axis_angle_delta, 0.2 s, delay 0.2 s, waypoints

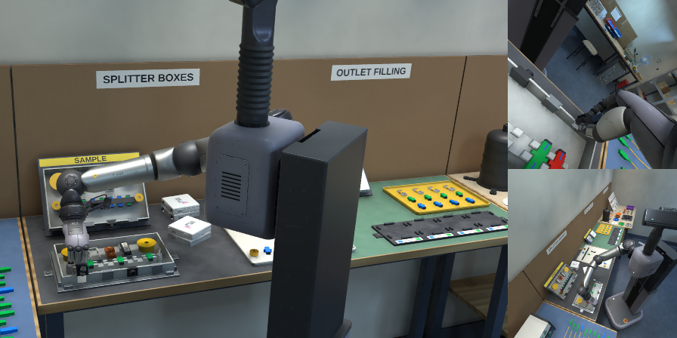R 448 37 53, -2 2 -100, -69 72 3, 5, tips 13 27 104, 13 53 105, 5 37 53, -8 36 47. Base. Camera -486 1126 857, 40 -85 -36, -89 -44 6

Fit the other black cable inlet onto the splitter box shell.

position: -0.1 0.2 -0.2; gripper: 0.0; thumb: 0.1 1.2 -0.4; index: 0.2 -1.2 -0.4; middle: 0.0 0.0 0.0; ring: 0.0 0.0 0.0
base: 0.0 0.0 0.1
